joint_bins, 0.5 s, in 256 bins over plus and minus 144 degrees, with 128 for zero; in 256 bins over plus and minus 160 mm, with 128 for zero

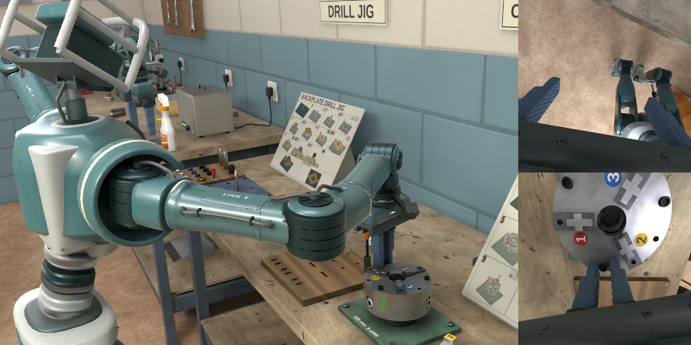R joints 83 62 -81 93 -93 92 -63, 482 -353 109, 1 0 -100, -100 -7 -1, 15. L joints 16 122 13 127 -47 93 -143, 269 318 312, 0 0 -100, 0 -100 0, 110. Torso joints 397. Base. Camera -233 -1080 628, 50 81 -31, 84 -54 -7

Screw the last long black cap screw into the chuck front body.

132 128 123 128 130 127 71 36 128 129 129 127 129 129 128 255 121 128 128 128
